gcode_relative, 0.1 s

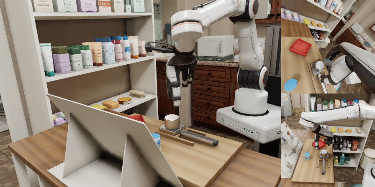R 547 77 182, 1 0 -100, -44 -90 0, 80, tips 22 16 177, 34 117 178, 9 117 178, -14 57 94, -31 55 85. Base. Camera 982 779 446, -37 -88 -28, -91 40 -6

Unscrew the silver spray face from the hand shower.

G91 G1 X0.6 Y-7.1 Z-15.2 A0.0 B-0.1 C-3.9 S73.7
M100 (thumb) 0.0 -4.0 0.0
M100 (index) 0.0 1.0 0.0
M100 (middle) 0.0 1.0 0.0
M100 (ring) 1.0 0.0 1.0
M100 (little) 0.0 0.0 1.0
